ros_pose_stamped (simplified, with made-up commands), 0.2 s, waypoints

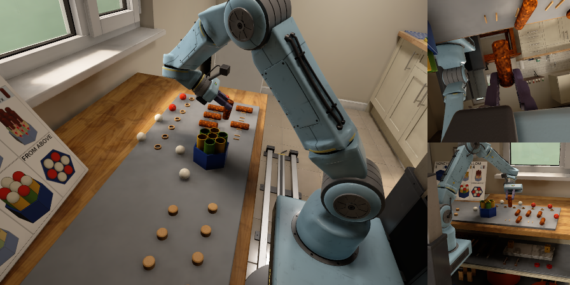R 388 -252 133, -82 -13 -55, 15 -99 2, 23. Base. Camera 291 450 495, 15 -80 -59, -97 -24 8
pose: {position: {x: 0.3878, y: -0.2517, z: 0.1333}, orientation: {x: 0.879, y: 0.060, z: -0.470, w: 0.044}}
gripper: {position: 0.0227}
base: {forward: 0.0000, left: 0.0000, turn_left: 0.000}

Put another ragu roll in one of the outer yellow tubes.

pose: {position: {x: 0.3948, y: -0.2027, z: 0.1511}, orientation: {x: 0.863, y: 0.082, z: -0.496, w: 0.055}}
gripper: {position: 0.0224}
base: {forward: 0.0000, left: -0.0002, turn_left: 0.000}
